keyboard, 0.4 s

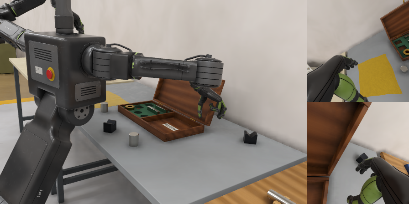R 263 414 1184, 0 100 -4, 100 0 5, 67, tips 15 6 124, 24 87 125, 7 87 125, -10 41 65, -21 40 59. L -415 117 1550, 0 100 0, -67 0 -74, 96, tips 15 12 123, 21 -106 124, 4 -106 125, -13 -107 122, -28 -104 102. Base. Camera 522, 1 29 96, 100 -4 0

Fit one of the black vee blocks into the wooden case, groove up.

R> d80 f5 s39 i1 e7 L> s1
